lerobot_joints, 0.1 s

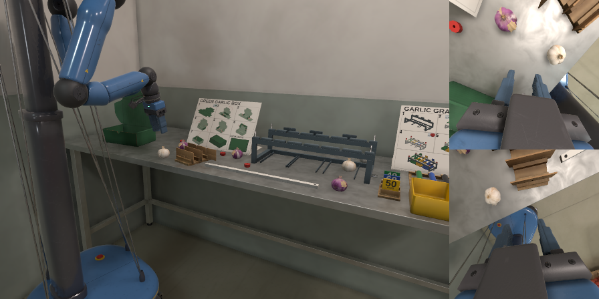R joints -11 -34 138 -2 -92 10, 269 -189 166, 21 0 -98, 0 -100 0, 51. L joints -34 -3 108 3 -95 -18, 383 -1 125, 12 -14 -98, -79 -61 -1, 37. Torso joints 821. Base. Camera -437 -1263 435, 69 67 -27, 70 -71 1
{"right_j1.pos": -10.7, "right_j2.pos": -34.0, "right_j3.pos": 138.0, "right_j4.pos": -2.4, "right_j5.pos": -92.3, "right_j6.pos": 10.3, "right_grip.pos": 54, "left_j1.pos": -33.9, "left_j2.pos": -3.1, "left_j3.pos": 107.6, "left_j4.pos": 2.9, "left_j5.pos": -94.6, "left_j6.pos": -17.8, "left_grip.pos": 40, "t1.pos": 821.2, "forward.pos": 0.0, "left.pos": 0.0, "turn_left.pos": 0.0}

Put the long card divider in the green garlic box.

{"right_j1.pos": -10.7, "right_j2.pos": -34.1, "right_j3.pos": 138.0, "right_j4.pos": -2.4, "right_j5.pos": -92.2, "right_j6.pos": 10.4, "right_grip.pos": 54, "left_j1.pos": -36.2, "left_j2.pos": 5.2, "left_j3.pos": 96.6, "left_j4.pos": 4.7, "left_j5.pos": -92.4, "left_j6.pos": -28.3, "left_grip.pos": 40, "t1.pos": 821.2, "forward.pos": 0.1, "left.pos": 0.0, "turn_left.pos": 0.0}
